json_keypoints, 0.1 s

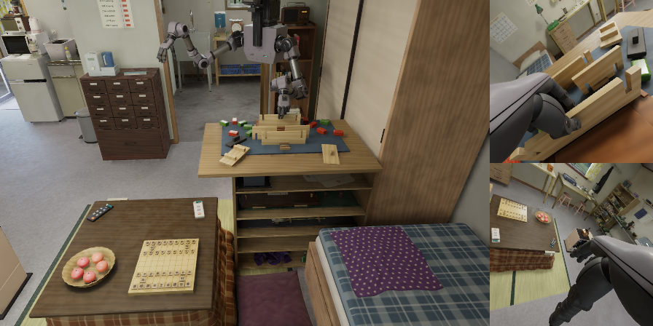R 593 -425 391, 0 0 -100, 100 0 0, 96, tips 15 -12 123, 26 105 124, 5 106 125, -16 106 122, -40 102 103. L 471 416 115, 3 -5 -100, -83 -56 1, 6, tips 15 -34 124, 21 -56 126, 5 -55 125, -11 -40 60, -27 -37 55. Base. Camera 2129 1309 914, -69 -49 -52, -57 82 -1
{"right": {"points": [592.6, -424.5, 511.2, 534.6, -424.6, 391.2, 650.6, -424.6, 391.2], "thumb": [15.0, -12.1, 123.1], "index": [25.9, 105.4, 124.4], "middle": [5.0, 106.3, 125.3], "ring": [-16.1, 106.2, 121.7], "little": [-39.7, 102.0, 103.2]}, "left": {"points": [468.4, 421.5, 234.5, 460.5, 408.3, 114.8, 482.4, 423.1, 114.6], "thumb": [15.3, -34.3, 124.5], "index": [21.2, -56.0, 126.0], "middle": [5.0, -55.3, 125.1], "ring": [-11.4, -40.2, 59.6], "little": [-26.9, -36.7, 54.7]}, "base": [0.0, 0.0, 0.000]}

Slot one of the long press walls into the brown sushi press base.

{"left": {"points": [468.5, 421.5, 228.5, 463.2, 410.1, 108.8, 479.7, 421.3, 108.7], "thumb": [18.5, -57.2, 116.0], "index": [20.1, -43.4, 121.0], "middle": [5.0, -44.6, 119.8], "little": [-27.1, -36.6, 54.7]}, "base": [0.1, 0.2, 0.000]}
